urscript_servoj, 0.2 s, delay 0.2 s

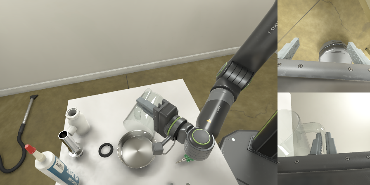R joints 17 17 76 -73 -100 -1, 466 -544 219, -18 -98 0, -2 0 100, 9. L joints 44 8 54 10 -96 5, 641 234 108, 0 0 -100, 0 -100 0, 110. Torso joints 840. Camera 734 -317 640, -52 -45 -73, -57 81 -9
servoj([0.2976, 0.2985, 1.3196, -1.2791, -1.7473, -0.0200]) # right
rq_move(234) # right
servoj([0.7627, 0.1466, 0.9384, 0.1746, -1.6813, 0.0925]) # left
rq_move(0) # left
set_torso([0.840])

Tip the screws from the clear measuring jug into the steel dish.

servoj([0.3273, 0.2937, 1.2617, -1.2969, -1.7486, -0.0576]) # right
rq_move(255) # right
servoj([0.7640, 0.1474, 0.9342, 0.1754, -1.6792, 0.0917]) # left
